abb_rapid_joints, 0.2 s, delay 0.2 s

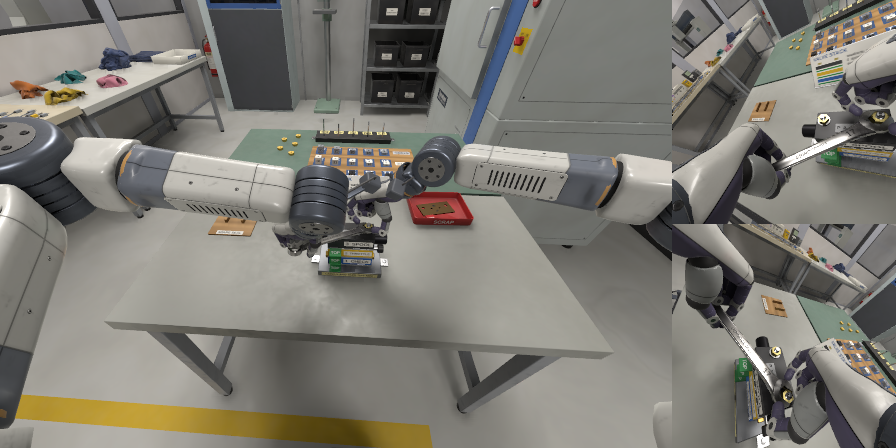R joints 100 44 -103 102 97 -46 11, 552 -91 125, -11 8 -99, 67 74 -2, 21, tips 19 22 107, 19 70 108, 6 45 63, -10 43 56, -22 42 51. L joints 102 20 -98 116 70 -100 128, 475 34 142, -1 -8 -100, -84 -54 5, 0, tips 11 -43 122, 17 -50 122, 7 -45 62, -11 -43 56, -22 -41 51. Torso joints 556. Base. Head -2 43. Camera 131 -3 533, 73 -3 -68, -4 -100 0
T_ROB_R: MoveAbsJ [99.6,44.3,-102.5,101.9,97.0,-46.3,11.0], vmax, fine, tool0;
T_ROB_R: g_MoveTo 20.8;
T_ROB_R: Set_thumb [19.0,21.9,107.2];
T_ROB_R: Set_index [18.7,70.3,108.0];
T_ROB_R: Set_middle [6.1,45.1,63.1];
T_ROB_R: Set_ring [-10.4,43.4,55.8];
T_ROB_R: Set_little [-22.2,41.7,50.6];
T_ROB_L: MoveAbsJ [102.3,20.2,-97.9,116.5,70.0,-100.3,128.5], vmax, fine, tool0;
T_ROB_L: g_MoveTo 0.0;
T_ROB_L: Set_thumb [11.1,-42.9,121.8];
T_ROB_L: Set_index [17.3,-49.7,122.3];
T_ROB_L: Set_middle [6.5,-45.0,62.5];
T_ROB_L: Set_ring [-10.5,-43.4,55.9];
T_ROB_L: Set_little [-22.0,-41.5,51.0];
Set_torso [556.2];
Set_base [0.0,0.0,0.0];
Set_head [-2.5,42.9];

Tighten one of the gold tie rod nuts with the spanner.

T_ROB_R: MoveAbsJ [99.4,44.3,-102.5,101.4,97.3,-46.4,10.5], vmax, fine, tool0;
T_ROB_R: g_MoveTo 5.3;
T_ROB_R: Set_thumb [18.0,37.9,101.2];
T_ROB_R: Set_index [19.8,56.4,101.0];
T_ROB_R: Set_middle [6.1,45.2,63.0];
T_ROB_R: Set_ring [-10.7,42.8,56.4];
T_ROB_R: Set_little [-21.8,41.7,50.6];
T_ROB_L: MoveAbsJ [103.3,20.4,-98.7,116.3,70.3,-98.5,128.1], vmax, fine, tool0;
T_ROB_L: Set_thumb [20.5,-77.3,101.3];
T_ROB_L: Set_index [25.4,-17.3,98.8];
T_ROB_L: Set_middle [6.5,-44.8,63.1];
T_ROB_L: Set_ring [-10.6,-43.6,55.4];
T_ROB_L: Set_little [-21.5,-41.5,51.1];
Set_torso [555.3];
Set_base [0.1,0.0,0.0];
